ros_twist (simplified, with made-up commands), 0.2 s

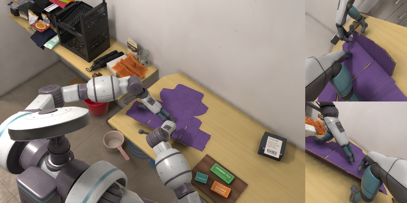R 624 -117 934, 19 1 -98, 98 3 19, 35, tips 23 20 140, 23 96 141, 8 54 93. L 727 38 897, 25 1 -97, -4 100 0, 119, tips 25 46 130, 37 -170 126, 3 -178 137. Base. Camera -294 -599 2486, 53 34 -77, 57 -82 3

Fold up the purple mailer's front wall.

right_twist: {linear: {x: 0.000, y: 0.000, z: 0.000}, angular: {x: 0.00, y: 0.00, z: 0.00}}
right_gripper: {position: 0.035}
right_thumb: {thumb_x: 0.000, thumb_y: 0.000, thumb_z: 0.000}
right_index: {index_x: 0.000, index_y: 0.000, index_z: 0.000}
right_middle: {middle_x: 0.000, middle_y: 0.000, middle_z: 0.000}
left_twist: {linear: {x: -0.003, y: 0.002, z: 0.039}, angular: {x: 0.00, y: 0.00, z: 0.00}}
left_gripper: {position: 0.119}
left_thumb: {thumb_x: 0.002, thumb_y: -0.036, thumb_z: 0.035}
left_index: {index_x: 0.001, index_y: 0.036, index_z: 0.021}
left_middle: {middle_x: 0.003, middle_y: 0.035, middle_z: 0.005}
cmd_vel: {linear: {x: 0.001, y: -0.001}, angular: {z: 0.00}}
